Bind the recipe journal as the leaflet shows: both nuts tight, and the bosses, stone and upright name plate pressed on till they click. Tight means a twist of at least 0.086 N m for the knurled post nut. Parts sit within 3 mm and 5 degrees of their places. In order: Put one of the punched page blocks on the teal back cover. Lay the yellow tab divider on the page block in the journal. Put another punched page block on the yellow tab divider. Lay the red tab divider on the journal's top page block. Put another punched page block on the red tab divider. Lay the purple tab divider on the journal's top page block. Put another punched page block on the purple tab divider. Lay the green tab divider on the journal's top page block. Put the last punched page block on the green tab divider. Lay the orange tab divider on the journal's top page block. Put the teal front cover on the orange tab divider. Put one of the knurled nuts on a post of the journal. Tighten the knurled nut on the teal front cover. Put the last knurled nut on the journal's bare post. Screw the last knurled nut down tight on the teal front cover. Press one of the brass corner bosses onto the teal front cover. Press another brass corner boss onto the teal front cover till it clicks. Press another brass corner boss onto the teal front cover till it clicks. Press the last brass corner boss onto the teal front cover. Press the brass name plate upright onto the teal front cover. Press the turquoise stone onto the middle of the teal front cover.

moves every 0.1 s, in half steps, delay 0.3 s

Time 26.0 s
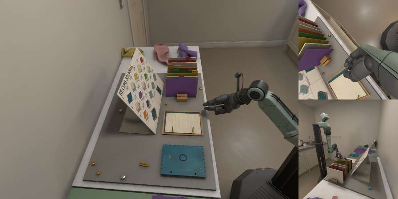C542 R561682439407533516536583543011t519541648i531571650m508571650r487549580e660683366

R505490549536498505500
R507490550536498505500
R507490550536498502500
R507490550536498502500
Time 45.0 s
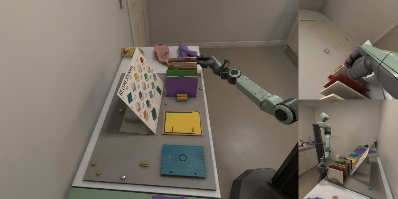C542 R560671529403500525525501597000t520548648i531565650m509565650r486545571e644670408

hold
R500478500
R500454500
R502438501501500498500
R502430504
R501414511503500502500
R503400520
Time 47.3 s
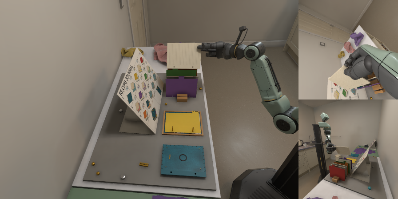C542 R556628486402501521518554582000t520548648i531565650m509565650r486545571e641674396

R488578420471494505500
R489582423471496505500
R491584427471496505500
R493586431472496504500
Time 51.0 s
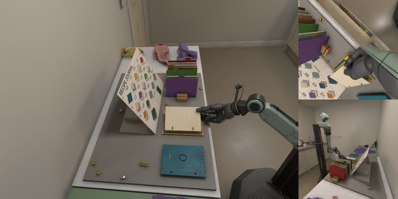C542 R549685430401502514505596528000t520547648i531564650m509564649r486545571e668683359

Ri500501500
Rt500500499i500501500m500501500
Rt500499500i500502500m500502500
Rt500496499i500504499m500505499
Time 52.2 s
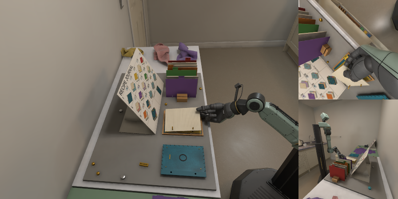C542 R550685430401505514509596527009t519542648i531571649m509569649r486545571e667683360

R504506501494498468500i500499501
R510500500496498476500m500502500
R517496498497500485500
R525492497m499499500
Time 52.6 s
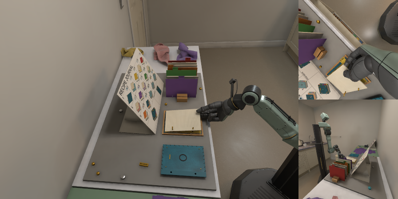C542 R551687430405528511530593523010t519542648i531571649m510571650r486545571e659683366

R532490494
R525492497500498500500r500501502
Rr500502505
Ri500501500m499500500r500502507
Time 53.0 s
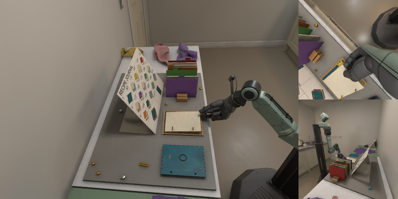C542 R556687429408537511539590521010t519542648i531570650m510572650r486545571e655683369

hold
Rr500501504
R507494513507500500500r500501502
R514488534514500501500
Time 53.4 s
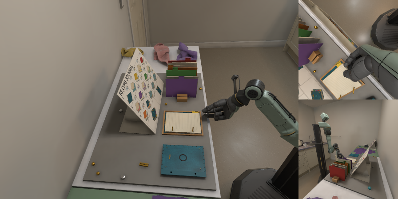C542 R558686429408537510538590522010t519542648i531570650m509571650r486547576e657683368

R516486555523498500500r500501501
R513486571532496502500
R512486580533498503500
R510488581536498502500
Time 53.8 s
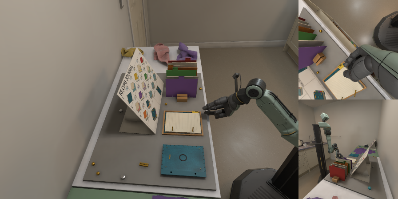C542 R560684434407536512538588529010t519542648i531571650m508571650r486548579e657683368

R509488583536498502500
R509490583536498502500
R509490583538498504500
R512490583538498504500
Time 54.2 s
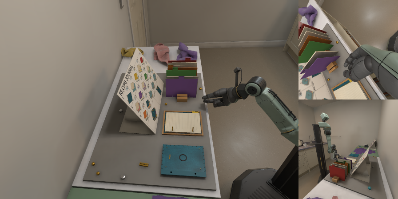C542 R562681452406531518535578552010t519542648i531571650m508571650r486548580e658683369

R512488583536500502500
R509488583536500502500
R509490583536498502500
R512490583536498502500
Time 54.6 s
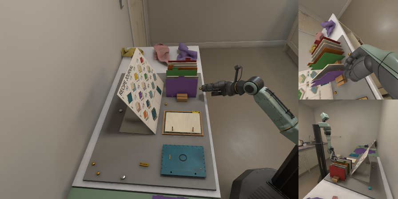C542 R564678471405523522532562572010t519542648i531571650m508571650r486548580e658683371

R514488584535500504500
R512490583535500504500
R511490577533498503500
R511492571530498503500
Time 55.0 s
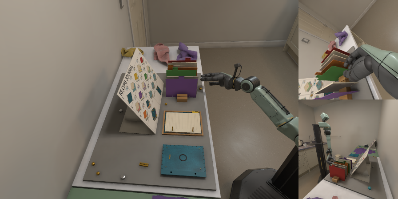C542 R566676489404515525529541587010t519542648i531571650m508571650r486548580e656682376

R508492565526500502500
R507492553522500501500
R507494543519500502500
R507496540517500501500
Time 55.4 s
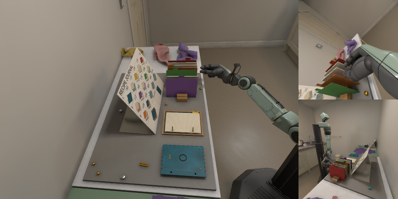C542 R568673506403507525526519595010t519542648i531571650m508571650r486548580e653680384

R504494541514500501500
R499494537514500501500
R499498524510500500500
R501500511
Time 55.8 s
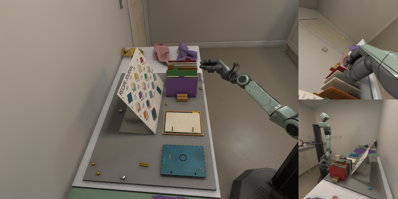C542 R569671516403502525525506597010t519542648i531571650m508571650r486548580e651678392

hold
hold
R496500499
R483500502
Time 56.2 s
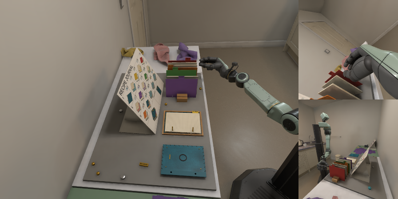C542 R569671520403501525525500597010t519542648i531571650m508571650r486548580e650676397

R469498504
R468498503
R473502502
R479500501
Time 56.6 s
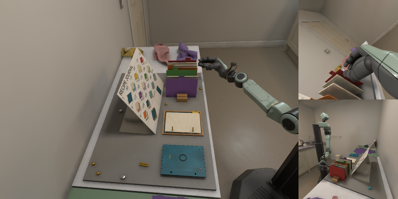C542 R566671521403501525525500597010t519542648i531571650m508571650r486548580e649675398

R480500503
Rt500498501
hold
Rt500495502
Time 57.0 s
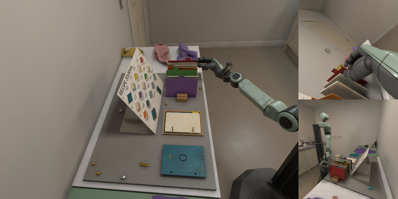C542 R561671521403500525525500597008t520543648i531571650m508571650r486548580e646674400

R497500498t500495501
Rt500494501
Rt500499501i500497500m500498500
Rt500503501i500494500m500495500
Ri500494500m500495500
Rt500505500i500493500m500494500
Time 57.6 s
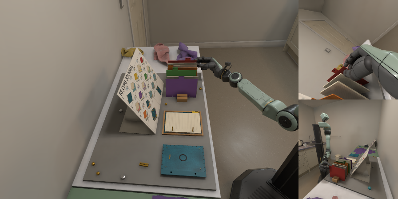C542 R560671522403501525525500597008t520544648i531571650m508571650r486548580e646673401

Rt500502499i500498499m500499499
Rt501510497i499495498m499496498r500500498
Rt502518493i498492496m499493496r500500496
Rt502523491i497489496m499490495
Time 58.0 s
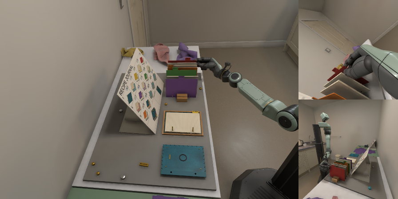C542 R560671521403501525525500597000t520547649i531565651m508566650r486548580e646673401

Ri497489495r500500496
Ri497488495m499489494r500500497
Rm499489495r500500497
Rm499490495r500497498
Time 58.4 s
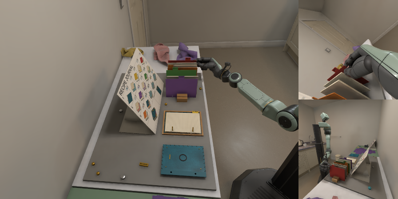C542 R559671521403501525525500597000t520549648i531564650m508565650r486549576e646673401

Rr500497498
Rr500497498
hold
hold
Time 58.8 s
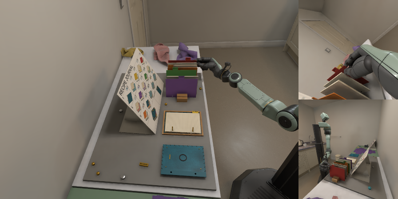C542 R560671521403501525525500597000t520549648i531564650m508565649r486548573e646673401

hold
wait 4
R500478500
R500454500
R499436502
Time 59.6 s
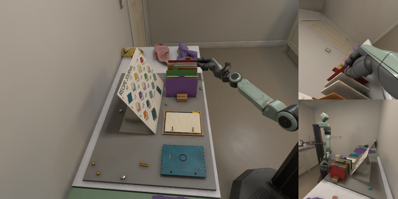C542 R560671521403501525525500597000t520549648i531564650m508565649r487545571e646673401

R500430503502500501500
R501418508
R502406514503500500500
R501398511502498501500
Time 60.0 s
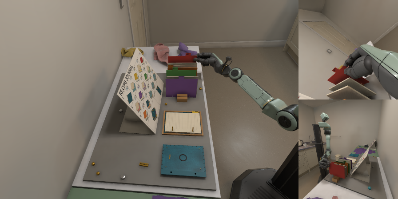C542 R560660522403501525525500597000t520549648i531564650m508565649r487545571e645673401

R500398503
R498400483493498502500
R495410461486498505500
R492428435478498506500
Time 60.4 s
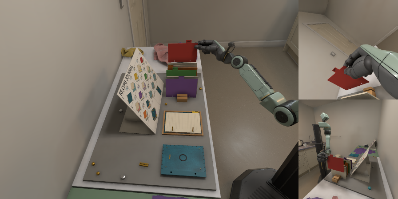C542 R560640524403500524524500597000t520549648i531564650m508565649r487545571e644671406

R491450417471498505500
R488478405468498506500
R487498399468496506500
R487516399465494506500
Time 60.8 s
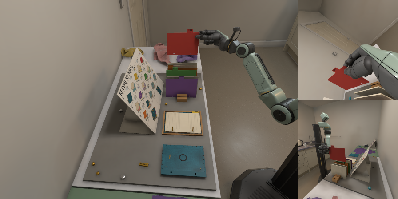C542 R559622513403500523523513596000t520549648i531564650m508565649r487545571e641669407

R486528401465496506500
R485542405466496504500
R487548409466494504500
R487556412466494504500
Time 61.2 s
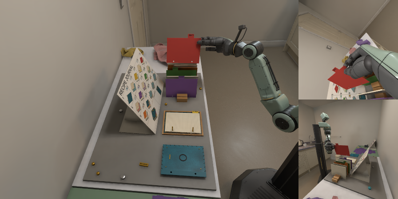C542 R557622492403502522521539590000t520549648i531564650m508565649r487545571e640673399

R486562416468496503500
R488568420469496504500
R490574424469496504500
R491580430469496504500
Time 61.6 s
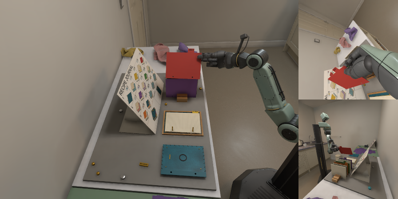C542 R554633472402503521518561577000t520549648i531564650m508565649r487545571e643677389

R490580437469496504500
R492584441469496504500
R493586444472496504500
R494586452475496503500
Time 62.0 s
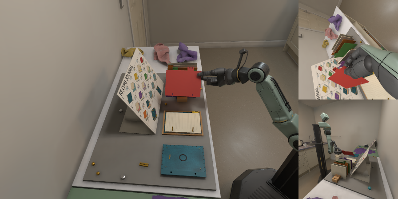C542 R553650456402505519515578561000t520549648i531564650m508565649r487545571e649681378

R496580459478498503500
R496562469483498502500
R497542480489498501500
R500522490493498500500
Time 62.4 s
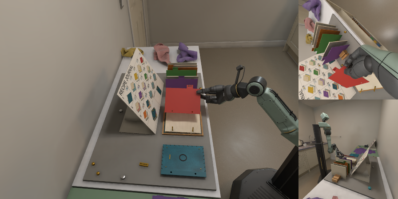C542 R551669444401505516511589544000t520549648i531564650m508565649r487545571e657683369

hold
R500498500500500500500
hold
hold
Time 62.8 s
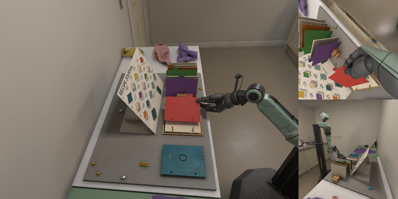C542 R551677440401506514511592537000t519549648i531564650m508565649r487545571e661683365

R500506493492500501500
R499512484482500501500
R497516480478498503500
R499516479475498503500
R500516480478498503500
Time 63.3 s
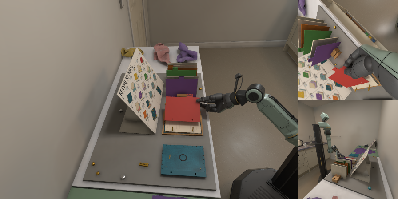C542 R551677440401505514510593534000t519549648i531564650m508565649r487545571e661683365

R499514482483498502500
R498510483489498501500
R498506483494498501500
R497508488497500500500
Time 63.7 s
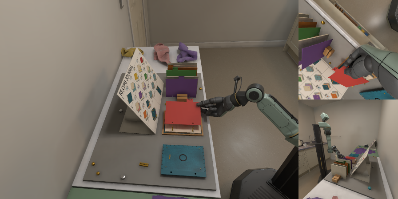C542 R550680435401506513508598517000t519549648i531564650m508565649r487545571e661683365

R499510492498500499500
R501510496
R501508498503500500500
R500506500510500500500
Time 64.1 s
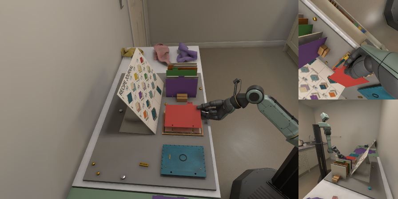C542 R550682432401506512507599512000t519549648i531564650m508565649r487545571e662683364

R500502497516500499500
R499500494517500498500
R499500494518500496500
R500500497517500498500
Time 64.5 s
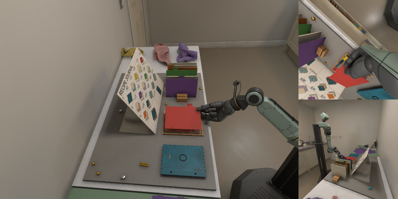C542 R550684431401506512508599515000t519549648i531564650m508565649r487545571e664683363

R500500497513500500500
R501500498507502500500
hold
hold
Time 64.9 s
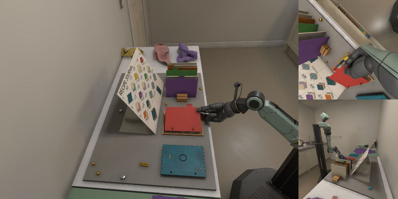C542 R550685430401506512510596528000t519549648i531564650m508565649r487545571e666683361

Rt502516494i498491497m499493497
Rt500506498i499497499m500497499
Rt500499500i500501500m500501500
hold
